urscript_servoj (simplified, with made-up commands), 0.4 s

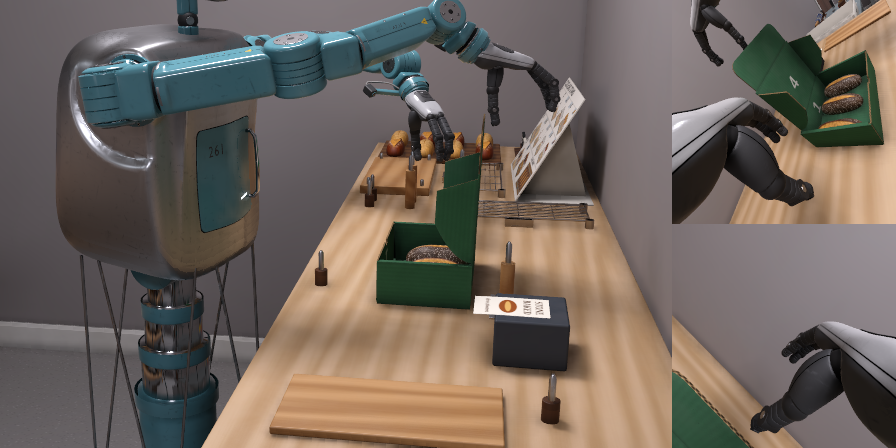R joints 105 -17 -75 36 57 -59 36, 658 148 329, 25 10 -96, 89 37 27, 85, tips 15 -3 125, 21 97 125, 4 97 125. L joints 47 91 -41 123 96 -41 -9, 438 322 197, 15 -11 -98, -77 61 -18, 70, tips 15 -4 124, 21 -89 125, 4 -89 125. Torso joints 317. Base. Camera 958 -1477 593, -36 89 -28, 93 38 0
right: servoj([1.8393, -0.2956, -1.3176, 0.6312, 0.9875, -1.0273, 0.6303])
right: rq_move(29)
right: set_thumb([0.015, -0.003, 0.125])
right: set_index([0.021, 0.097, 0.125])
right: set_middle([0.004, 0.097, 0.125])
left: servoj([0.8120, 1.5846, -0.7207, 2.1434, 1.6758, -0.7200, -0.1571])
left: rq_move(69)
left: set_thumb([0.015, -0.004, 0.124])
left: set_index([0.021, -0.089, 0.125])
left: set_middle([0.004, -0.089, 0.125])
set_torso([0.317])
set_base([0.000, 0.000, 0.0000])

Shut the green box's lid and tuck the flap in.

right: servoj([1.8346, -0.2815, -1.3839, 0.6632, 1.0058, -0.9990, 0.6783])
right: rq_move(28)
right: set_thumb([0.015, -0.004, 0.125])
right: set_index([0.021, 0.096, 0.125])
left: servoj([0.8122, 1.5835, -0.7205, 2.1427, 1.6761, -0.7208, -0.1572])
left: rq_move(68)
left: set_thumb([0.016, -0.004, 0.124])
